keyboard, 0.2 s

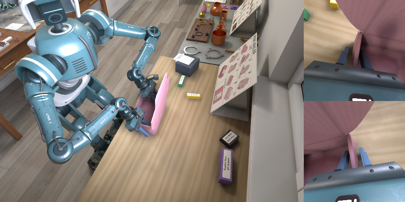R -64 839 561, 58 79 -18, -31 1 -95, 32. L -5 838 762, 58 79 -19, -31 0 -95, 34. Base. Camera 862, -4 74 67, 100 5 0

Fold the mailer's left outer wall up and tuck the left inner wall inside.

R> a8 r31 w3 i1 j2 z3 L> a8 r30 w1 j2
